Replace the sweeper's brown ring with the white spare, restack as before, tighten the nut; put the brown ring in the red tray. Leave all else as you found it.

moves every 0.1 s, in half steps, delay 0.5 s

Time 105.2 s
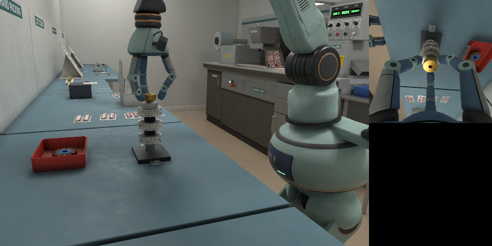C515 R478525417500600500400500498039t500472647i524514647m476514647e552432451

R500500500500388500500
R500500500500388500500
R500500500500388500500
R500500500500390500500
R500500500500388500500
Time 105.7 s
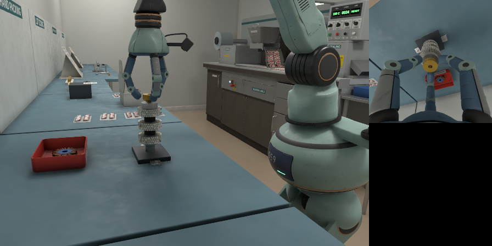C515 R478525417500600500451500413039t500472647i524514647m476514647e552432451

R500500500500388500500
R500500500500388500500
R500500500500390500500
R500500500500396500500
R500500500500436500500
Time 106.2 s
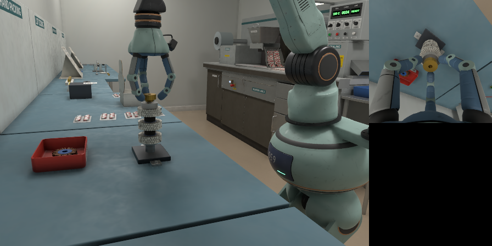C515 R478525417500600500550500414039t500472647i524514647m476514647e552432451

R500500500500476500500
hold
hold
hold
hold
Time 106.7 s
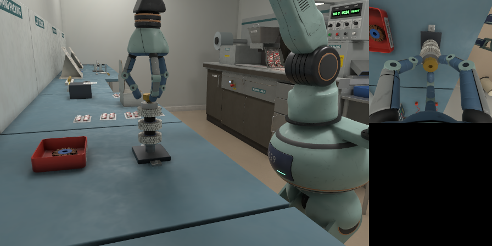C515 R478525417500600500600500494039t500472647i524514647m476514647e552432451

R500500500500502500500t500505500i495498500m505497500
hold
R500500500500504500500t500505500i495498500
Rt500505500i495497500m505497500
R500500500500504500500t500505500i495497500m505497500
R500500500500510500500t500501500i499499500m501499500
R500502500500522500500t500506497i492495496m509495496
